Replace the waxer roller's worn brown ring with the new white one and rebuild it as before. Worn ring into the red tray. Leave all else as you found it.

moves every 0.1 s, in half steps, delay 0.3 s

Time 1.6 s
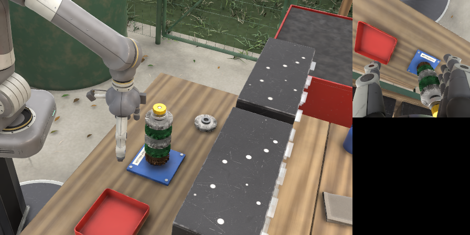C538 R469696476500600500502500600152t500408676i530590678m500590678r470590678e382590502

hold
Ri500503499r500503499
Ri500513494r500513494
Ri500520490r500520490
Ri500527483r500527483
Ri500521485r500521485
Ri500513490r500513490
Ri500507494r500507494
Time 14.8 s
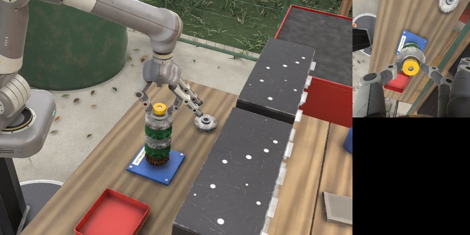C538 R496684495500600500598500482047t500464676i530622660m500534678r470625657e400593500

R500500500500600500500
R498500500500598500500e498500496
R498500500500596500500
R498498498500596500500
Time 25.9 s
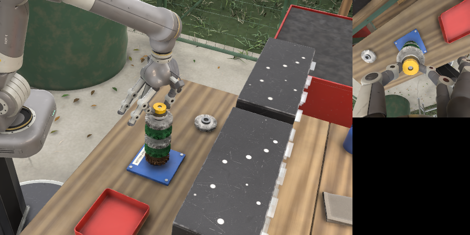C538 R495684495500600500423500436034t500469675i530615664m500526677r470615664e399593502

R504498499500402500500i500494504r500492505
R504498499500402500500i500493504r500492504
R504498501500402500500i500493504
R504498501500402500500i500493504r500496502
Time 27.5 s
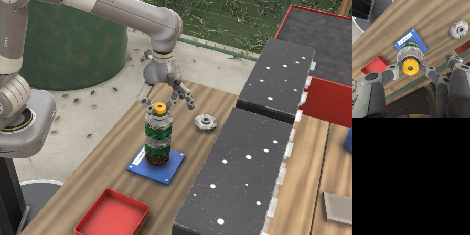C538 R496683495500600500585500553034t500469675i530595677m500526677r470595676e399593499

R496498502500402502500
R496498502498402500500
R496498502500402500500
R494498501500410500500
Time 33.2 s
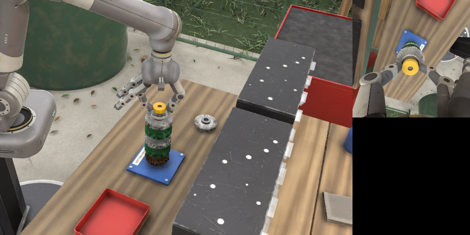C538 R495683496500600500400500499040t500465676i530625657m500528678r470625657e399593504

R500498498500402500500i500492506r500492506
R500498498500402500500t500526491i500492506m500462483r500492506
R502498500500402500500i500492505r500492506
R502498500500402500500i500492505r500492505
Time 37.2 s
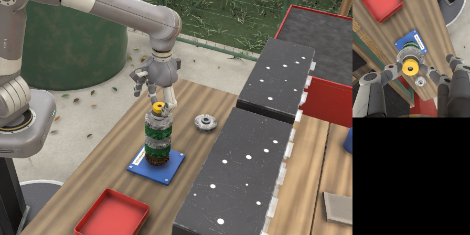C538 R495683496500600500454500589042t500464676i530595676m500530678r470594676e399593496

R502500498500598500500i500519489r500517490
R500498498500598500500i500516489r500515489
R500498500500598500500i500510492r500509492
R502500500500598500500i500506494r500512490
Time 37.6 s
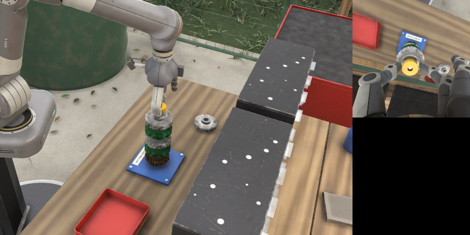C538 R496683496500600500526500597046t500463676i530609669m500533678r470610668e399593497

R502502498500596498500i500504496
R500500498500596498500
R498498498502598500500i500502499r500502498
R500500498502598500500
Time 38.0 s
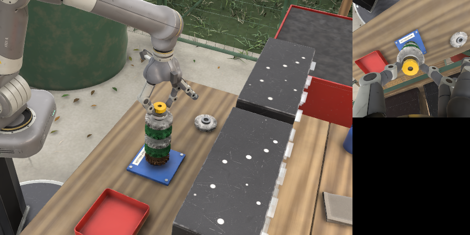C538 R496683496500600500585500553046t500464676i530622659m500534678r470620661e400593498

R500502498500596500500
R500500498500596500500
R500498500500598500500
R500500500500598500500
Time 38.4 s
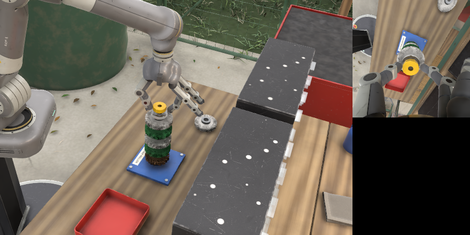C538 R496683495500600500598500481046t500464676i530625657m500534678r470624657e399593499

R498500498500598500500
R498500498500598500500
R498500500500596500500
R498500500500598500500
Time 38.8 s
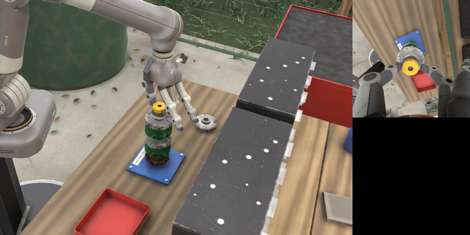C538 R496683495500600500559500419046t500464676i530625657m500534678r470624657e399593500

R498500500500598500500
R498500500500596500500
R498500500500596500500
R500500502500598500500
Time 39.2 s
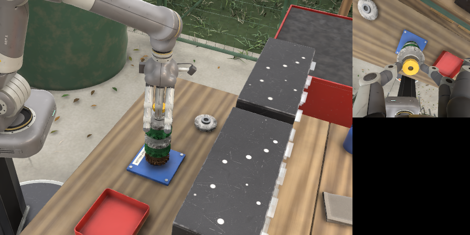C538 R495683495500600500487500401046t500464676i530625657m500534678r470624657e399593502

R500500502500598500500
R500500502500596500500
R498500500500588500500
R498500500500574500500
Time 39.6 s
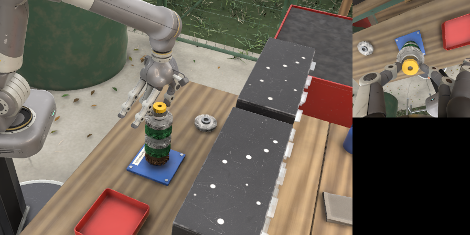C538 R495683495500600500423500436046t500464676i530625657m500534678r470624657e399593502

R500500500500548500500
R500500500500520500500
R500500500
hold
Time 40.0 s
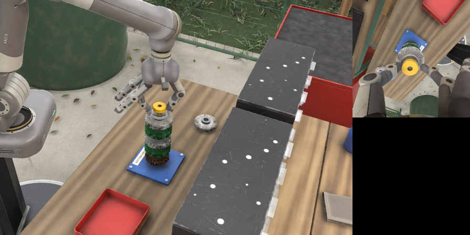C538 R495683495500600500400500493046t500464676i530625657m500534678r470624657e399592503

hold
Rt500504500m500496500
hold
Rt500499500m500496500
Rm500496500
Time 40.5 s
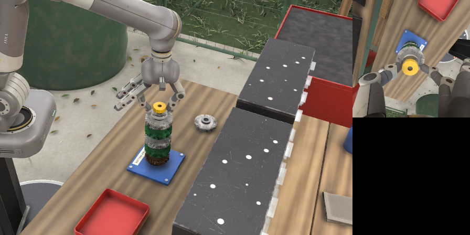C538 R495683496500600500400500497046t500464676i530625657m500534678r470624657e399593503

Rm500496500
Rm500496500
Rm500500501
Rt500511497i500498502m500485495r500497503
Rt500521494i500494505m500470488r500493506
Rt500527491i500491508m500462481r500493506
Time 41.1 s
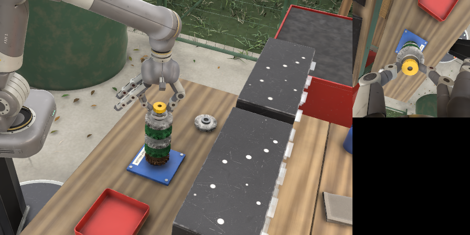C538 R495683496500600500400500497040t500463676i530625657m500527678r470624657e399593503

R502498500500496500500i500492506m500463482r500492506
R502498500500490500500t500526491i500492506m500462482r500492506
R502498500500482500500i500492506m500461482r500492506
R500498500500474500500i500492505r500492505
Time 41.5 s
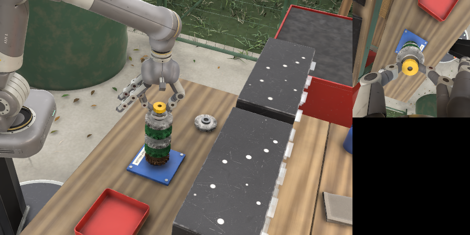C538 R495683496500600500400500497035t500467675i530618663m500525677r470618663e399593503

R500498498500462498500i500493505r500493505
R502498498500446498500
R502498498500430500500i500496502r500496502
R502498498500416500500i500501499r500501499
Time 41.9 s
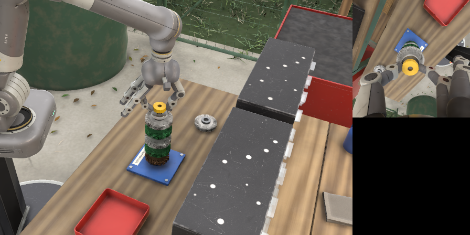C538 R495683495500600500402500480035t500467675i530608670m500526677r470608670e399593503

R502498500500408500500i500502499r500502499
R502498500500404500500i500498501r500498501e498500488
R502498500500404500500i500498501r500498501
R502498500500406500500
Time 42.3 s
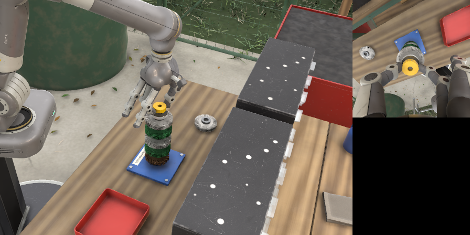C538 R495683495500600500428500431035t500467675i530605672m500526677r470605672e399593503

R502498500500404500500i500498501r500498501
R502498502502404500500
R502498502502406500500
R502498502500406500500
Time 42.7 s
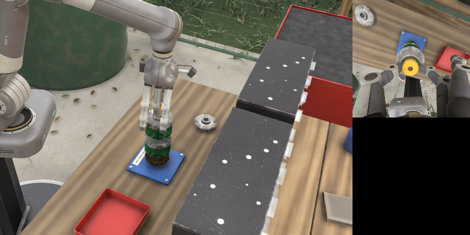C538 R496683495500600500493499400035t500467675i530604672m500526677r470604672e399593501

R500498502500404500500
R500498502500404500500i500498501r500498501
R500498502500406500500
R500498502500404500500
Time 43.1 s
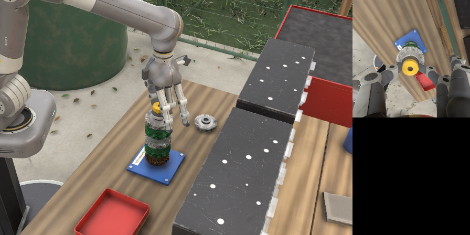C538 R496683495500600500562500421035t500467675i530602674m500526677r470602674e400593500

R500498502500404500500
R498498502500402500500
R498498502500402500500
R498498502500404500500
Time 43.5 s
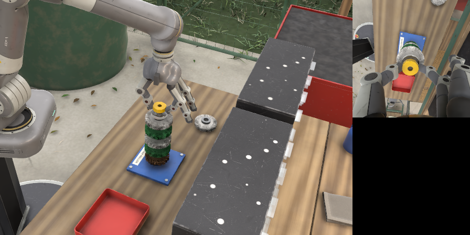C538 R496683495500600500599500483035t500467675i530600674m500526677r470600674e399593499

R498498502500404502500
R498498502500404502500
R498498500500404500500
R496498501500406500500
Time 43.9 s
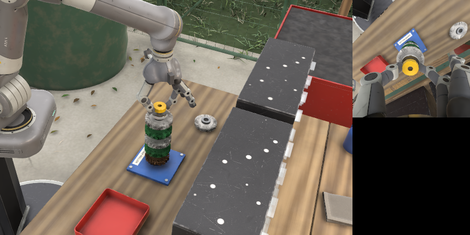C538 R496683496500600500584500554035t500467675i530600674m500526677r470600674e399593499

R498500500500406500500
R498500500500406500500
R498500500500404500500
R498498500498412500500
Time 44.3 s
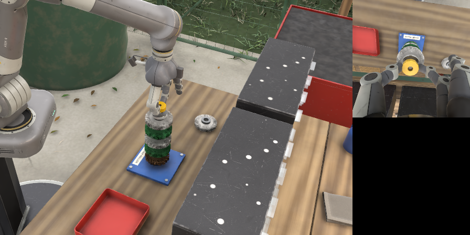C538 R496682496500600500526500597035t500467675i530600674m500526677r470600674e399593498

R498500498500430500500
R500498498500452500500
R500494500500478500500
R500492500
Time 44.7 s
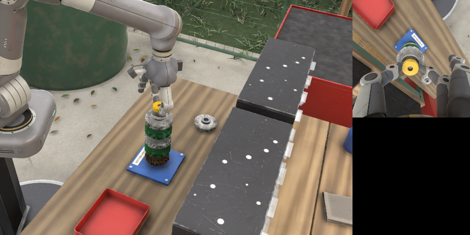C538 R495682496500600500459500591035t500467675i530600674m500526677r470600674e399593497

hold
hold
hold
R498484500
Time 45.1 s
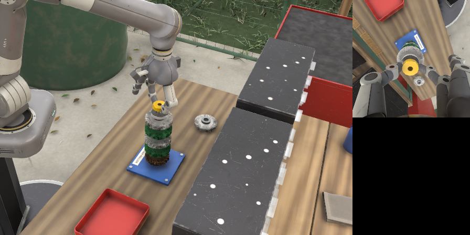C538 R495681496500600500445500584035t500467675i530600674m500526677r470600674e398593497

R499468504500502500500
R494462515500508500500
R490470530500516500500
R482488549500526500500
R478510563500536500500
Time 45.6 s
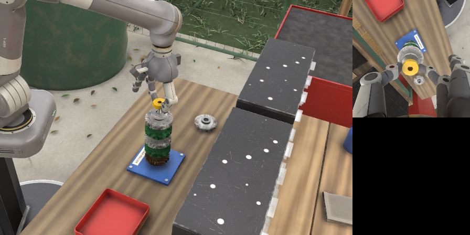C538 R495678496500600500446500584035t500467675i530600674m500526677r470600674e398592497

R475536572500546500500
R473558572500556500500
R476582564500560500500
R482598551500560500500
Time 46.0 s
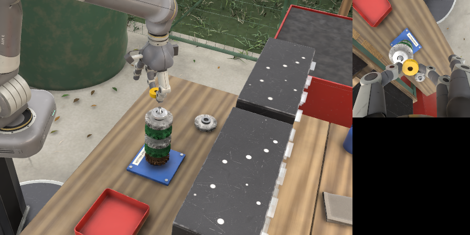C538 R492675506500600500463500593035t500467675i530600674m500526677r470600674e394591501

R487608542502560500500
R487610538502558500500e539510491
R486612536502558500500
R486612536502558500500
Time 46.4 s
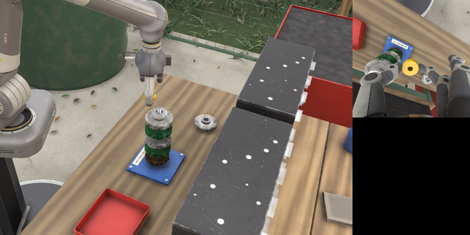C538 R487693520500600499507501600035t500467675i530600674m500526677r470600674e395592503

R486606534502554498500
R490596530500546498500
R492582519500532498500
R497570510502518498500
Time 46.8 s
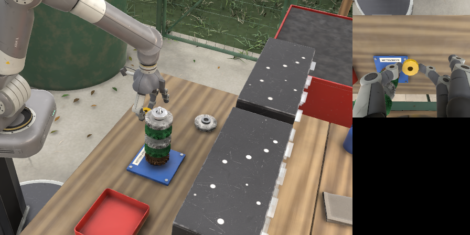C538 R484717528499600500550501587035t500467675i530600674m500526677r470600674e405595502

R498556502
R500542498
R500530500500500500500
R500520500
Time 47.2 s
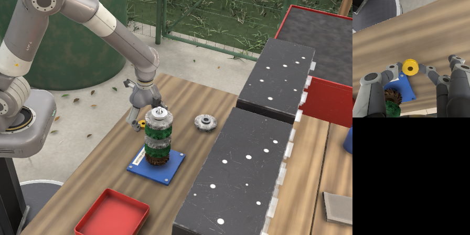C538 R482736533500600500570501571035t500467675i530600674m500526677r470600674e416599504

R500510500
hold
hold
Rt500513496m500480493
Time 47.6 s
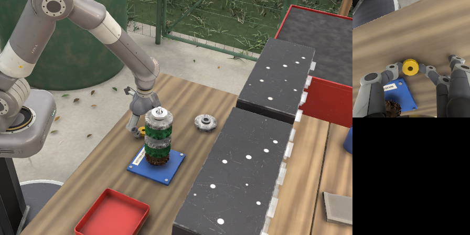C538 R482743533500600500571500571035t500467675i530600674m500526677r470600674e421602504

R500500500t500501500m500499500
Rt500499500m500501500
Rt500498500m500502500
Rt500497500m500503500
R500498498t500492500i500507496m500511500r500507496
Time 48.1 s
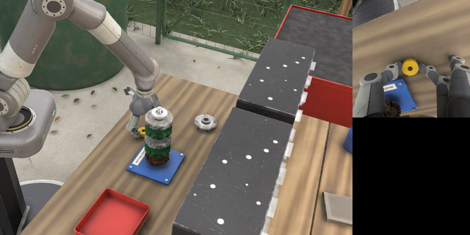C538 R482743533500600500571500571038t500466675i530600674m500527678r470600674e421602504

R500484498t500481500i500514491m500522500r500514491
R500468500t500476500i500514491m500527500r500514491
R502456498500504500500t500473500i500513490m500526500r500513490
R505448491500508500500t500483500i500511491m500517500r500511491
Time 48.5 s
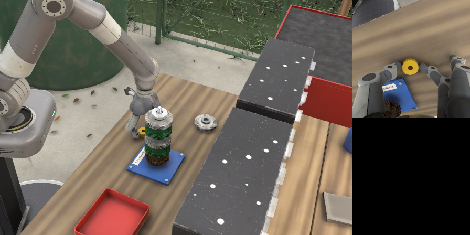C538 R482743533500600500571500571050t500460675i530604672m500534678r470604672e421602504

R510442481500514500500t500492500i500509493r500509493
R516436470500524500500
R524426455500538502500r500503498
R531416442500546502500i500501499
